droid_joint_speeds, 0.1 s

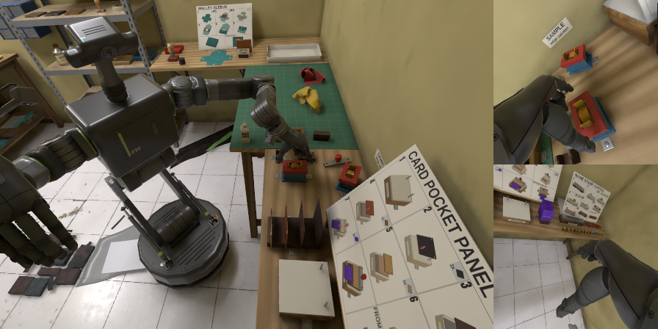R joints 122 54 -58 97 -95 112 -140, 455 -300 374, 0 0 -100, 100 0 0, 96, tips 15 -12 123, 21 106 124, 4 106 125, -13 107 122, -28 104 102. L joints 83 59 -65 113 48 -101 82, 522 327 83, 1 1 -100, -79 -61 -1, 72, tips 15 12 123, 15 -105 124, 7 -44 71, -10 -41 63, -21 -39 57. Torso joints 197. Base. Camera 853 -226 710, -51 49 -71, 73 67 -7

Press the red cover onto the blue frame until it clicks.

[0.00, 0.00, 0.00, 0.00, 0.00, 0.00, 0.00, 0.00, 0.000, 0.000, 0.000, 0.000, 0.000, 0.000, 0.000, 0.000, 0.000, 0.000, 0.000, 0.000, 0.000, 0.000, 0.000, 0.27, -0.07, 0.20, 0.15, 0.26, -0.45, 0.00, 0.25, 0.000, 0.000, 0.000, 0.000, 0.000, 0.000, 0.000, 0.000, 0.000, 0.001, -0.005, -0.010, -0.003, -0.001, 0.015, 0.000, 0.000, 0.000, 0.00]
